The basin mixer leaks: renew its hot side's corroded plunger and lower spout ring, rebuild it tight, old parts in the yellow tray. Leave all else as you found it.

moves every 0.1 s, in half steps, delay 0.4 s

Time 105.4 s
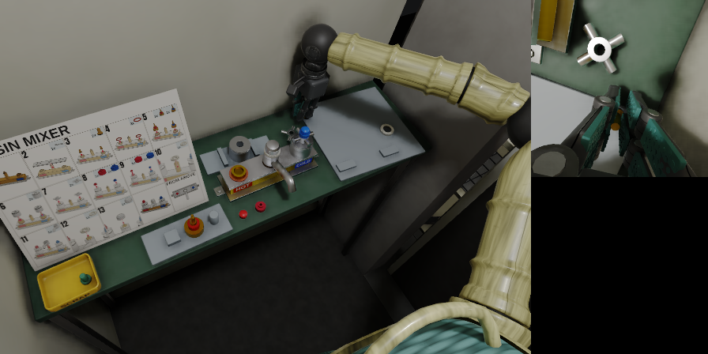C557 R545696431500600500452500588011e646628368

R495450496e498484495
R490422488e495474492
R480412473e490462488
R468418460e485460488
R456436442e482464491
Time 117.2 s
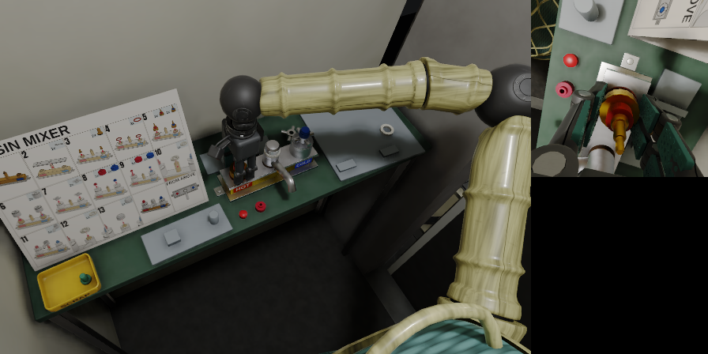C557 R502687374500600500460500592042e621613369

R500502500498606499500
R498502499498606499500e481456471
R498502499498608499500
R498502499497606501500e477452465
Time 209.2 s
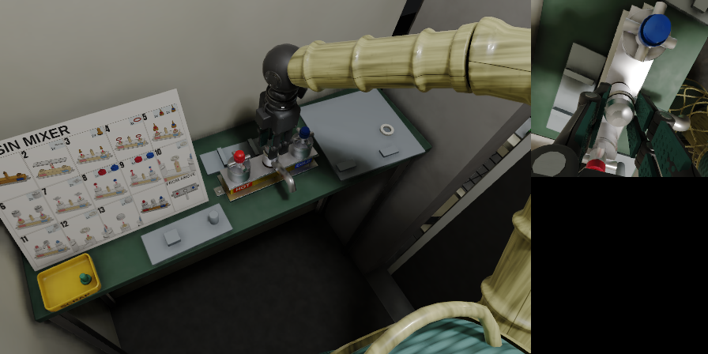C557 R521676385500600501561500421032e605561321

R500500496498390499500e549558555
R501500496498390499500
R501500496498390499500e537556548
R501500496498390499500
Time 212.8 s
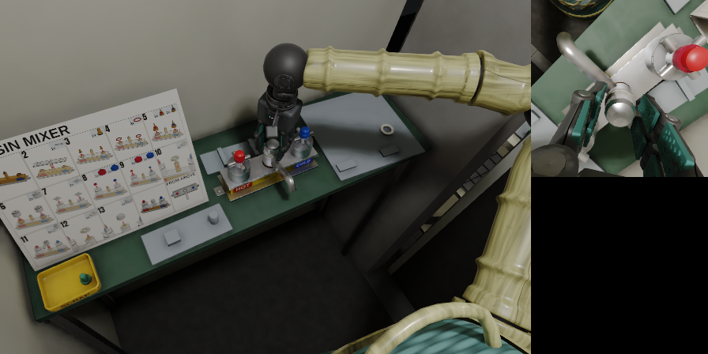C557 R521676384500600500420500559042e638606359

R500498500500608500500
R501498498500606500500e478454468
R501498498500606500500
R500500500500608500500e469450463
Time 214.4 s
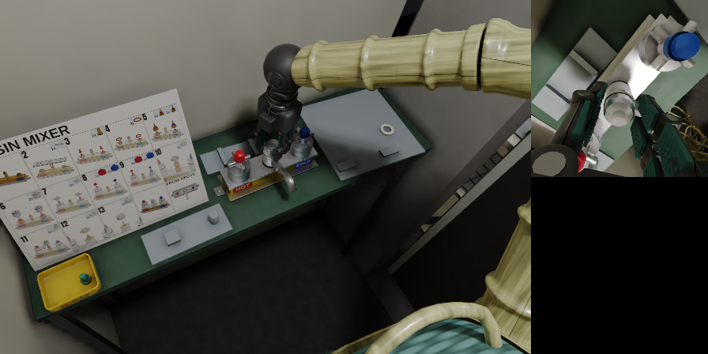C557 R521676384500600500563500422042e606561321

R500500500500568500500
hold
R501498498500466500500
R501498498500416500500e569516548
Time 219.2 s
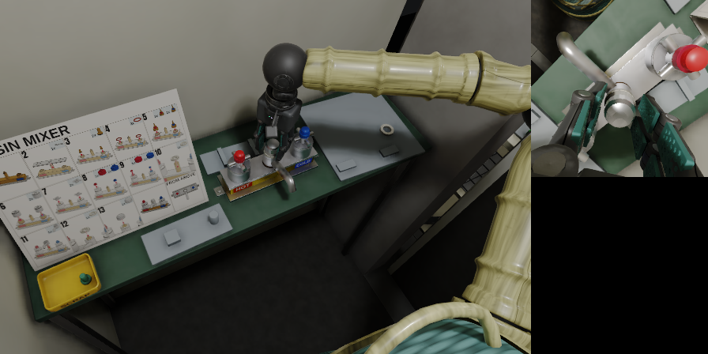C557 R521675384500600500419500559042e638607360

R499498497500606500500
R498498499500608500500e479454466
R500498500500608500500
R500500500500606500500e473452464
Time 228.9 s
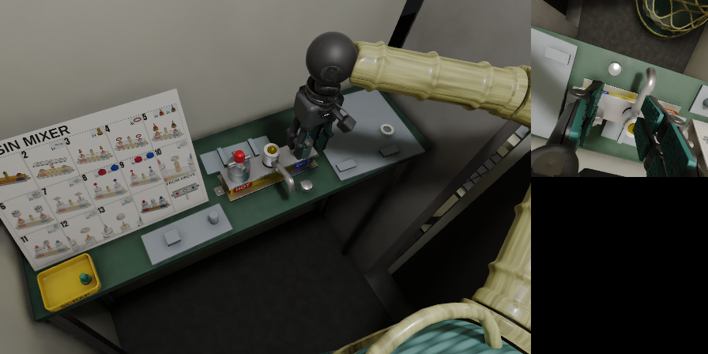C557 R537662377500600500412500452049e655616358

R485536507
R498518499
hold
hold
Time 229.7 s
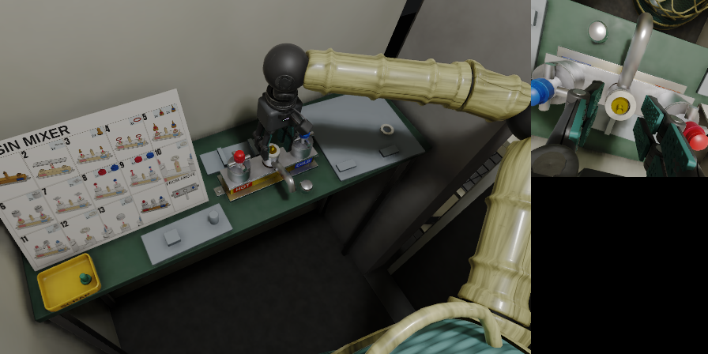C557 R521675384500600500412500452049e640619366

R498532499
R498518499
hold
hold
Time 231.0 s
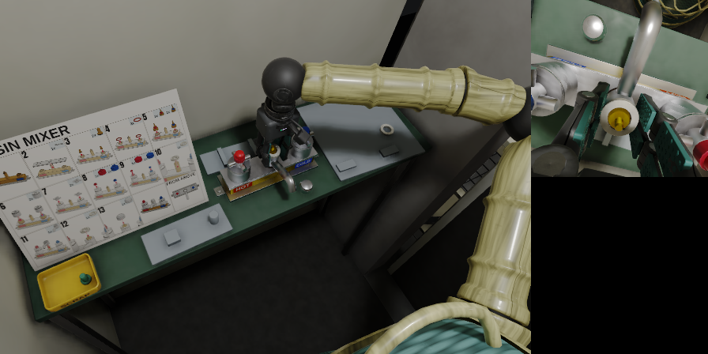C557 R521683384500600500412500452036e640622367

R500466500
R498454499
R498446499
R498442499
R498442499500504500500e495480492
R492444493500520500500
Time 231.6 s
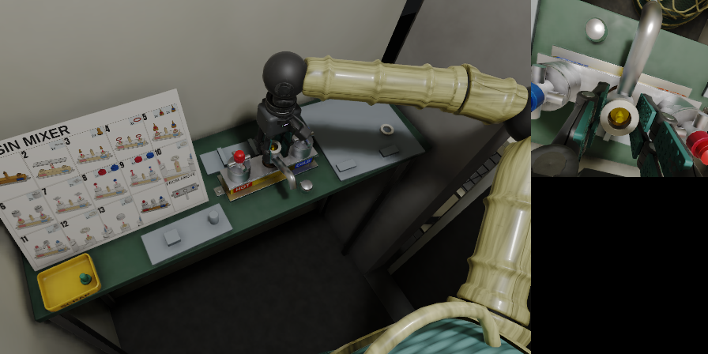C557 R521677384500600500412500452036e640620367

R483446483498538499500
R467454464500552500500
R451468445500560500500e459448484
R441484430498564499500e447450486
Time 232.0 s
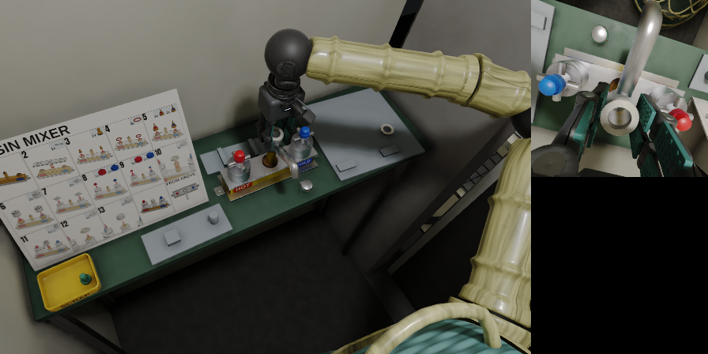C557 R521666384500600500410500456036e640616365

R435496424498568499500e441446482
R431500422500566500500e436444478
R431504422500566500500e433444474
R434514426498568499500e433446472
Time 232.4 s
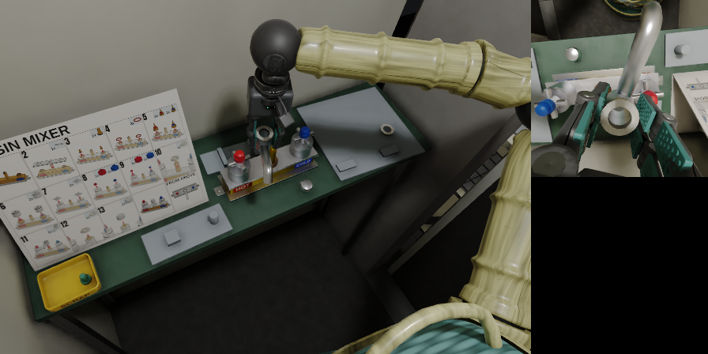C557 R511658372500600500400500502036e631603360

R442526433499568502500e436452471
R454544446499564502500e447464476
R469556463499558502500e456476481
R483554483499548502500
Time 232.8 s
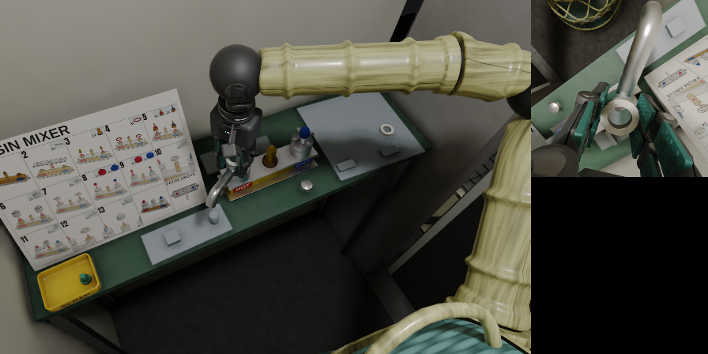C557 R498659358501600500411500546036e619593356

R495544492497536501500
R499524497497518501500
R500506500500506500500
hold
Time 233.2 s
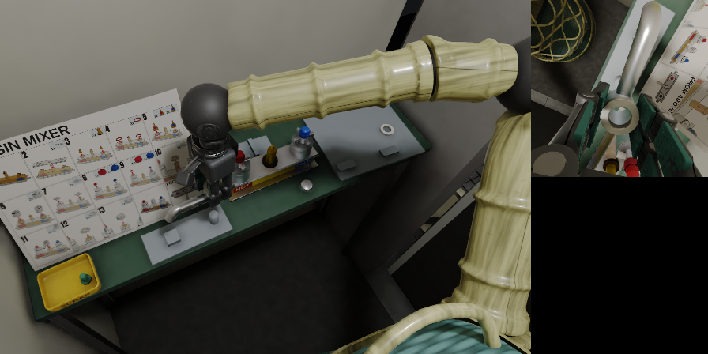C557 R489669347501600501442500581036e607584350

hold
R499502497
R499506497
R498518499499500502500
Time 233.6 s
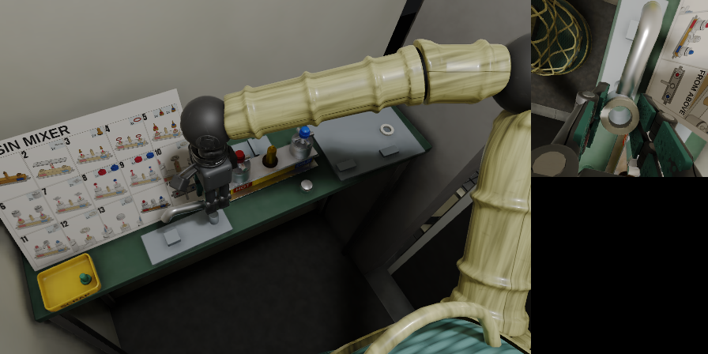C557 R489674347501600500453500588036e604583349

R498532499
R500546500e490516515
R501552498e488518519
R501542498e491514514
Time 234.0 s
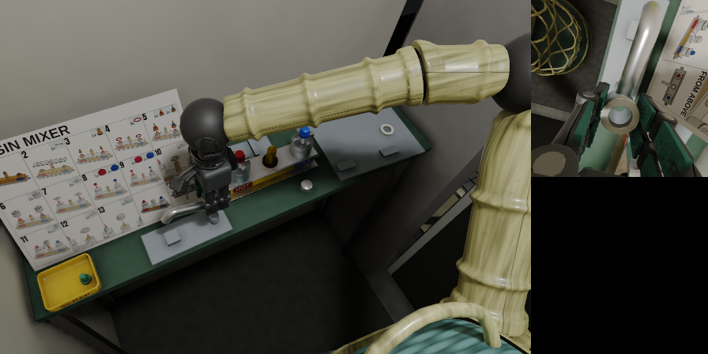C557 R488676347500600500453500588036e603583350

R500526500
R501512498
hold
hold
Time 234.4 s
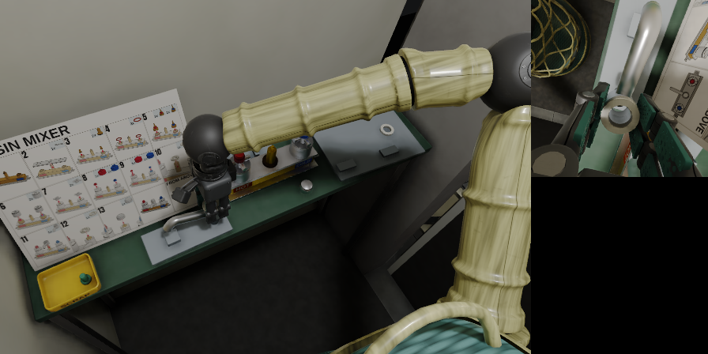C557 R488687347500600500453500588036e601586353

hold
R500500500
R500504500
R498512499
R498518499
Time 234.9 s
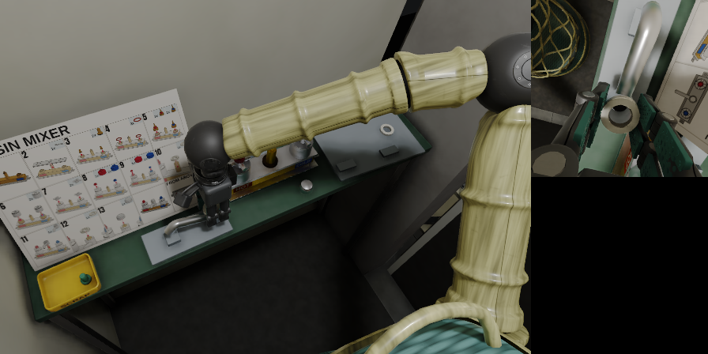C557 R489688346500600500453500588036e600587353

R500522500
R500522500
R501518498
R501512498
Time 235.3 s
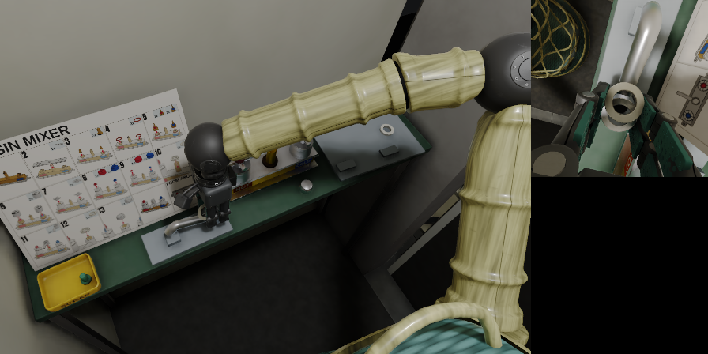C557 R488691346500600500453500588036e599588354

R500506500
R500502500
hold
hold
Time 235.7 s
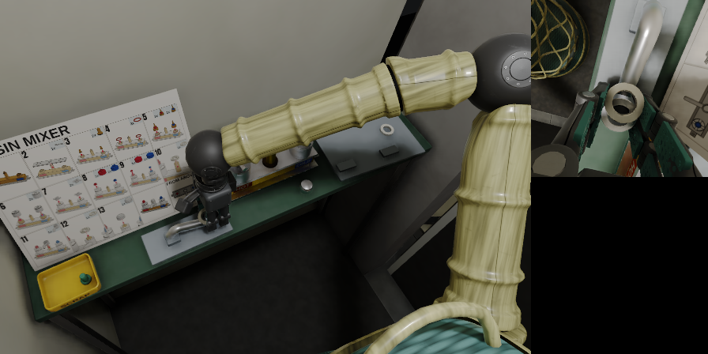C557 R488695346499600499453500588036e598589355

R500504500501500498511
hold
R498502499500500500500
hold
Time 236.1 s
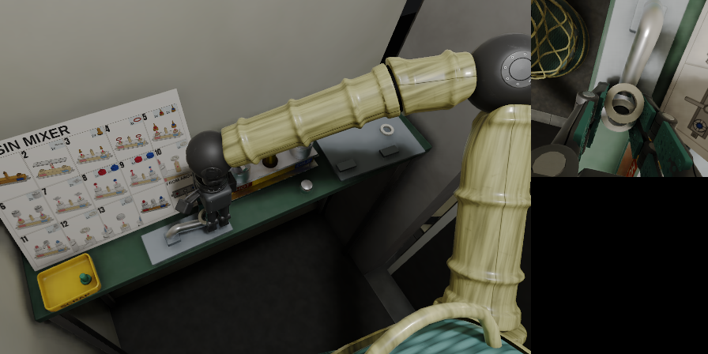C557 R488695346500600500453500588036e598588355

hold
hold
R500482500e509500499
R500460500e515494495
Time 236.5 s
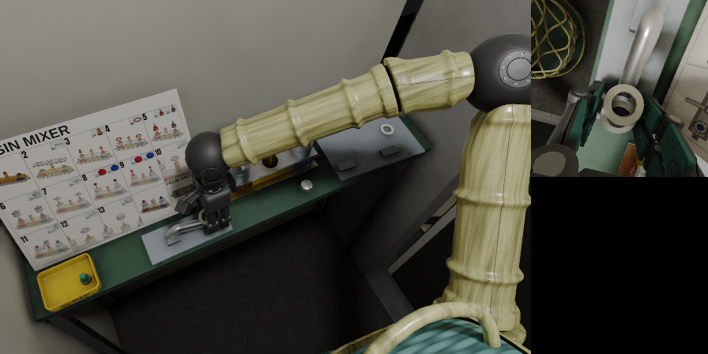C557 R488696346500600500453500588047e598589355

R502440501e520484486
R504428501500502500500e522478481
R507412509e530478477
R514406518500502500500e536480478
R525416529500504500500e543488482
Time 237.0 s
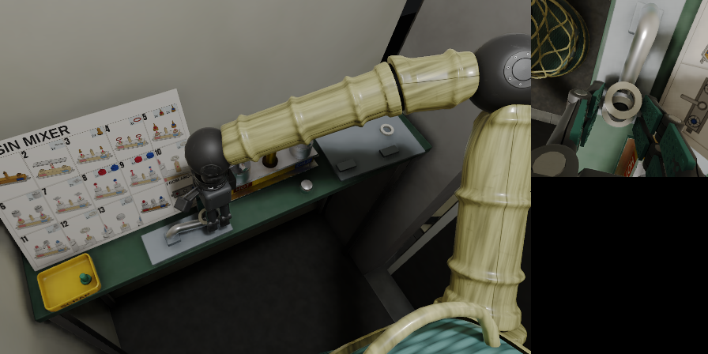C557 R488691346500600500452500588047e599588354

R536434541500504500500e547496490
R547460556500504500500e552506498
R558480567501504498500e556516504
R564494574
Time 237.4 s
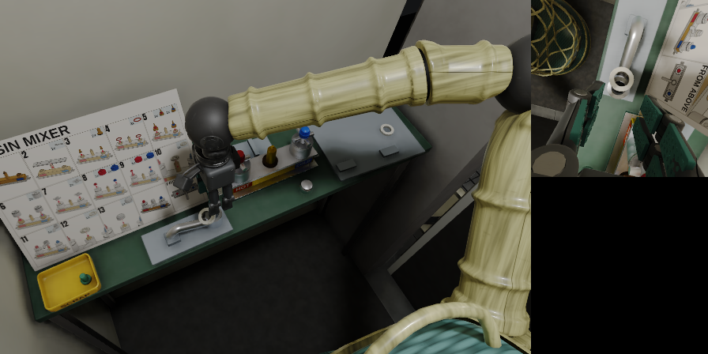C557 R490673349500600500454500589047e607583349

R566502579500502500500
R568510580500504500500
R567516577501504498500e552530509
R554528561501504498500e540532513
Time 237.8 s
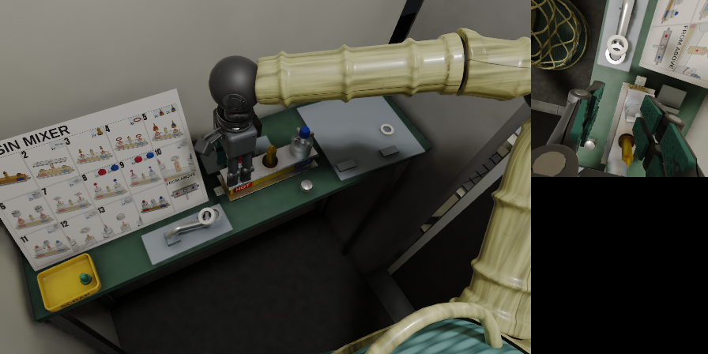C557 R502662362500600500457500590047e622586349

R539542545e527528513
R521550523e512522513
R508556507501502498500e503518514
R501558503e497516514
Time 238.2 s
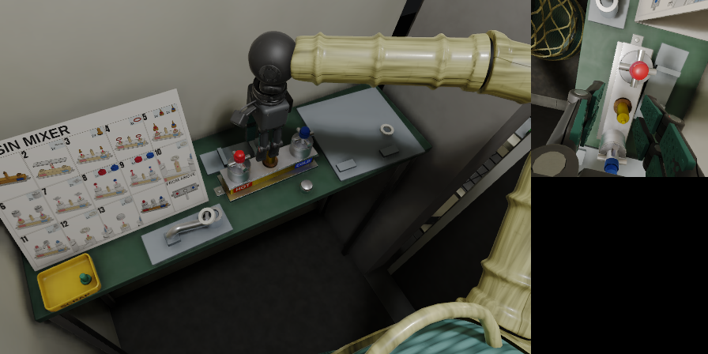C557 R517665379500600499459500591047e634592351

R499556502e497516514
R499548497
R499540497
R498522499
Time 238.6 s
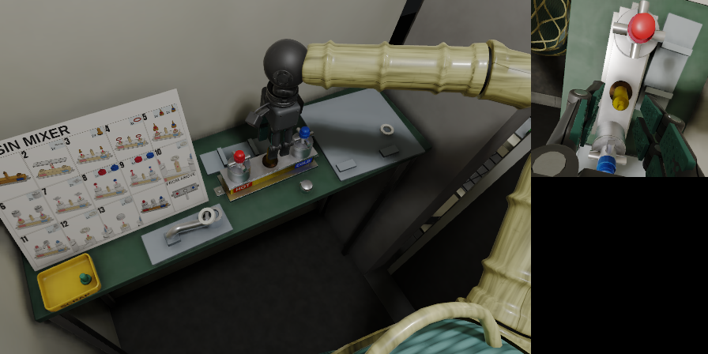C557 R521677384500600499460501592047e635597354

hold
hold
hold
R500500500
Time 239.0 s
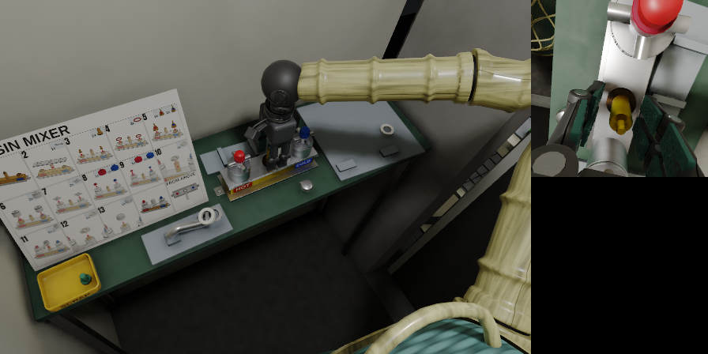C557 R521686384500600500460501592047e634599356

R500504500
R500514500
R498518499
R498516499
R500508500
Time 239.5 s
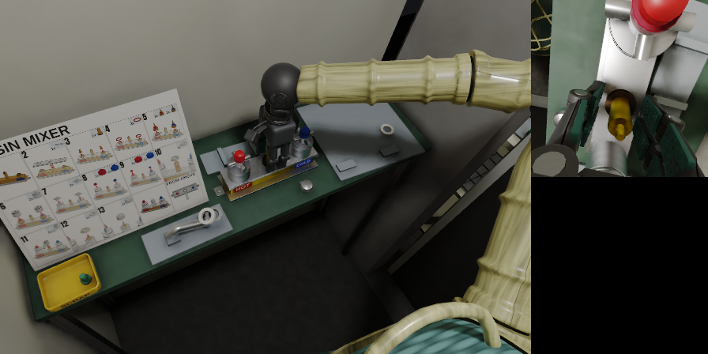C557 R521687384500600500460500592047e634599356

hold
R500506500
hold
hold
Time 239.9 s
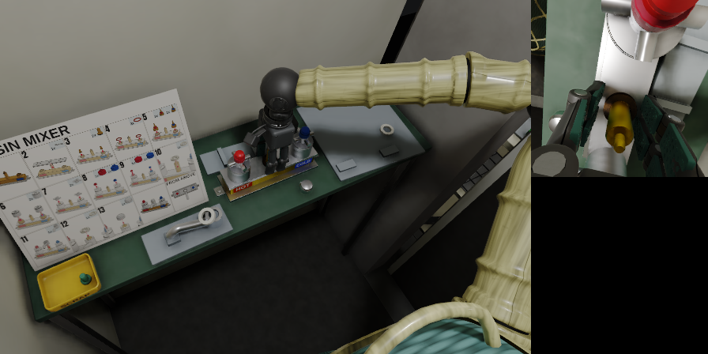C557 R521690384500600500460500592047e633600357

R500502500
R500500500500500500490
R500500500500500500486
hold
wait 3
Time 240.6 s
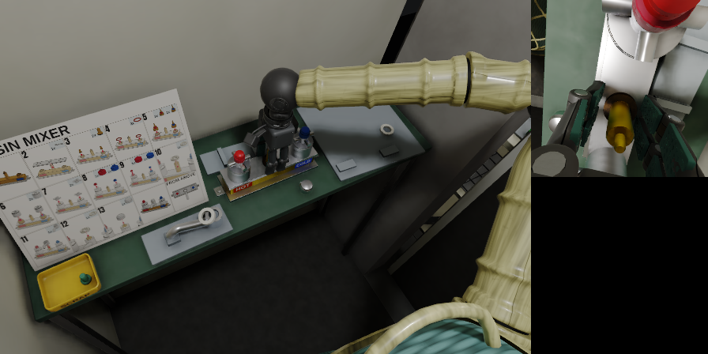C557 R521690384500600500460500592035e633600357

R500484500e504502500
R500466500
R498450499
R498442499
R498438499
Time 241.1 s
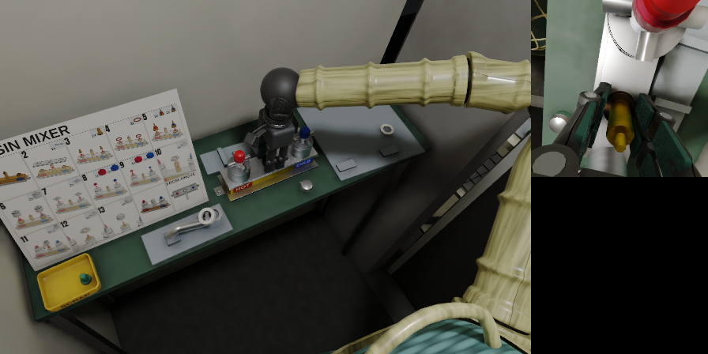C557 R521690384500600500460500592033e633600357

R498438499e505486487
R493434495
R486434491500498500500
R472446479
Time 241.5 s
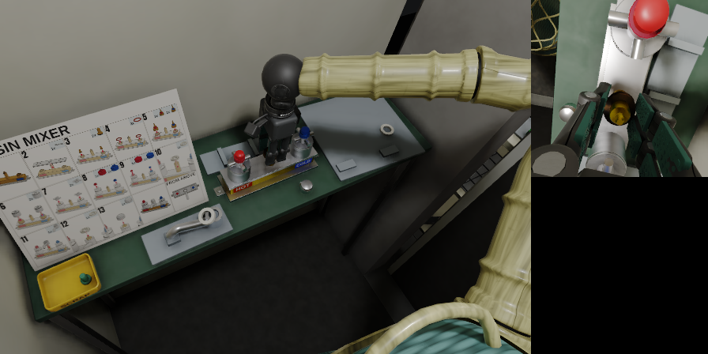C557 R521680384500600500460500592033e635597354

R456462470500498500500
R439488457e452482503
R426506446500498500500e439486509
R420518441500496500500
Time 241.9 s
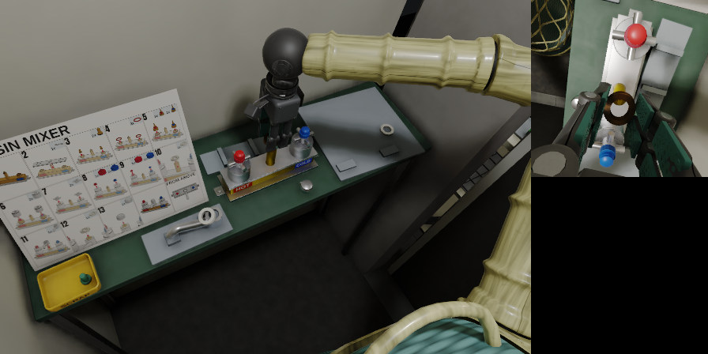C557 R520665383500600500460500592033e634592351

R420522441
R420524441499498502500e426490504
R420524441499498502500e424494503
R421524442e421494500
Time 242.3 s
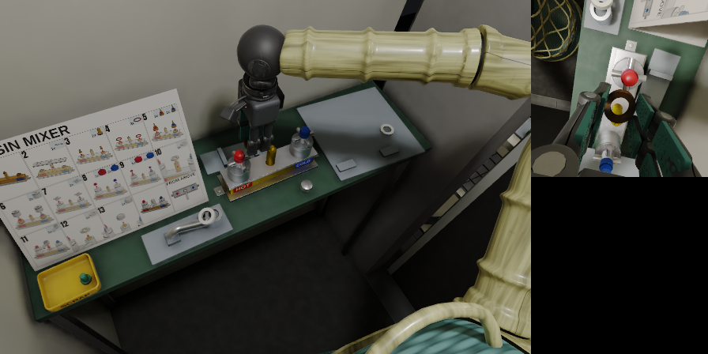C557 R505662373500600500458500591033e619587351

R418524439499498502500e419494499
R418524439499496502500e418496496
R421524442e415498493
R421524444e414500489
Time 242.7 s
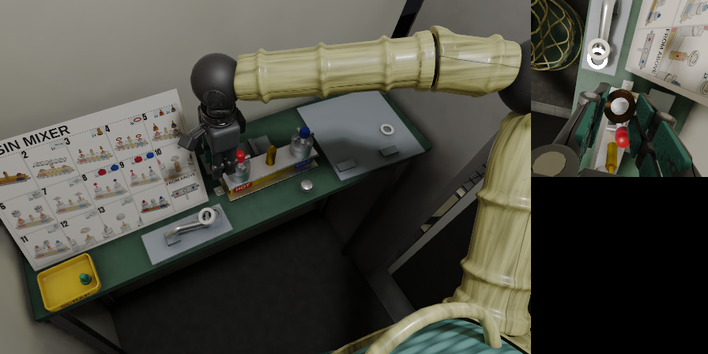C557 R487667360500600500457500590033e602584351

R420522441500498500500e415502487
R420524440e413504486
R420524441499498502500e416506485
R420524441499496502500e415510480
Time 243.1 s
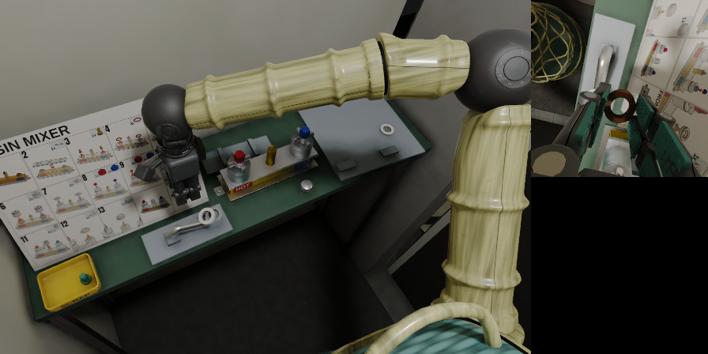C557 R471672348500600500455500589033e587583350

R420524441e415512476
R420524441e416514474
R421524442499498502500e418514473
R420524441e417518470
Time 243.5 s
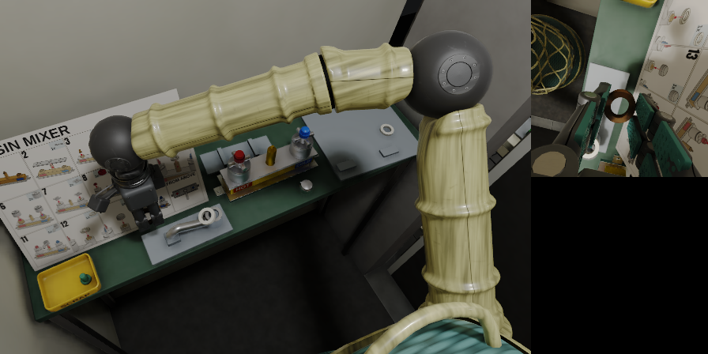C557 R454678335501600500454500589033e568584346

R420524441e418522469
R421526442e420524467
R428528447e425526467
R447528460501498503500e444522474
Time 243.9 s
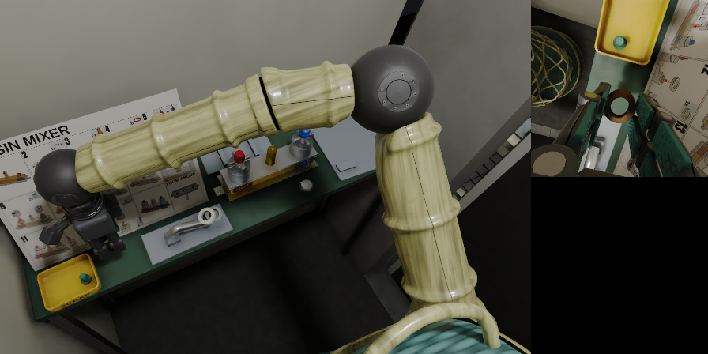C557 R434684320501600500452501588033e543588338

R468524477
R486514491
hold
hold
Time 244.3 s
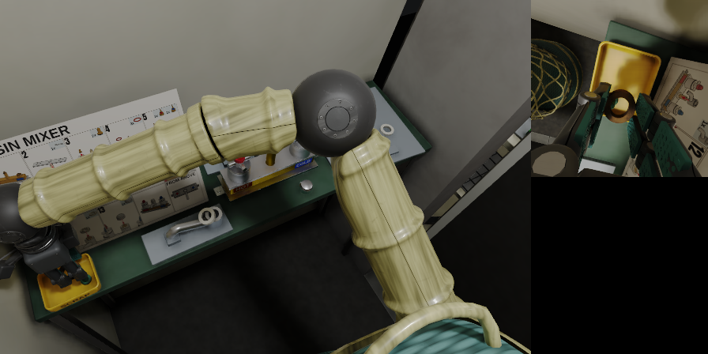C557 R417690308501600500452501588033e527594331

hold
hold
R500512500
R499524502
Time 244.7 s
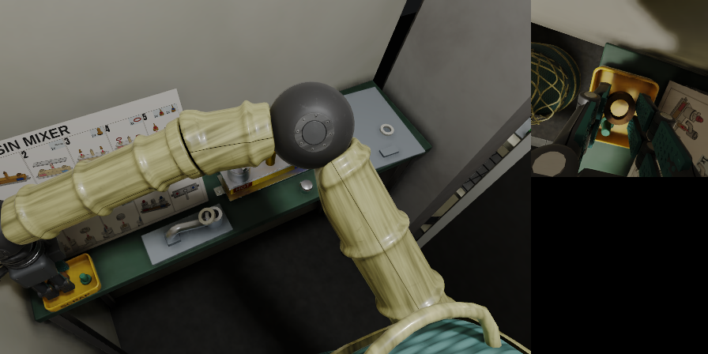C557 R414693306500600500451500587033e525595330

R499534502e490528520
R500536500e492542533
R500528500e493530523
R500514500500502500500e495512507
